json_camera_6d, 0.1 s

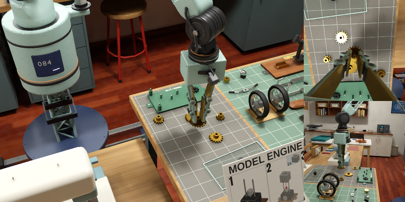R 157 46 1183, 3 75 66, -98 15 -13, 17. Camera 907, -1 -74 -67
{"arm": {"position": [0.157, 0.046, 1.183], "rotation": [0.192, 0.639, -0.745, -0.981, 0.147, -0.127], "gripper": 0.017}}

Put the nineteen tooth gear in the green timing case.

{"arm": {"position": [0.152, 0.008, 1.225], "rotation": [0.167, 0.653, -0.739, -0.986, 0.119, -0.117], "gripper": 0.010}}
